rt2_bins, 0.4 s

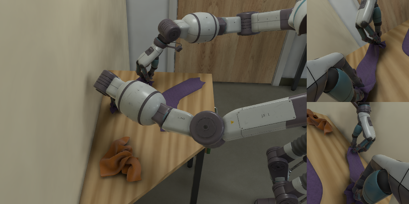R 756 -282 842, 2 2 -100, 87 50 3, 0, tips 19 49 153, 28 60 154, 5 61 154. L 887 -124 834, 1 -3 -100, -13 99 -3, 0, tips 21 -44 153, 32 -62 155, 6 -60 152. Base. Camera 654 1050 2010, 4 -71 -71, -100 -6 0

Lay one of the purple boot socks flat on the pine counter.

0 128 128 128 128 128 128 255 128 128 128 128 128 128 128 128 128 128 128 130 128 128 128 255 128 128 128 128 128 128 128 128 128 128 128 128
